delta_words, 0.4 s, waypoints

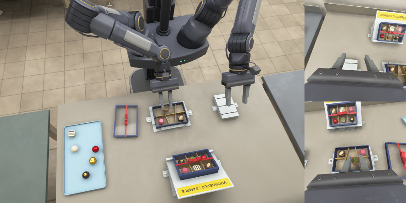R 84 782 368, 15 68 -72, -98 0 -20, 24. L 354 704 356, 12 74 -66, -98 0 -19, 60. Camera 851, 2 89 45, 100 -3 0

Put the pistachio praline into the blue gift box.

R right 13 down 2 away 5 cw 1 close 2 L away 1
